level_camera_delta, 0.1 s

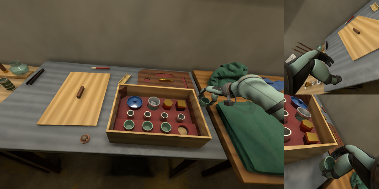R 349 436 384, 1 100 0, -47 0 88, 38, tips 12 13 105, 18 63 105, 3 64 105. L -471 352 185, 1 100 -1, 33 -1 -95, 42, tips 12 -12 105, 18 -67 105, 3 -67 105. Base. Head -19 35. Camera 525, 5 73 68, 100 -7 0

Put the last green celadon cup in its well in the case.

R493451493500494500485t501514498i500491499m500495499 L500500500500500500499t500500500i500501500m500500500 B500500500 E500500
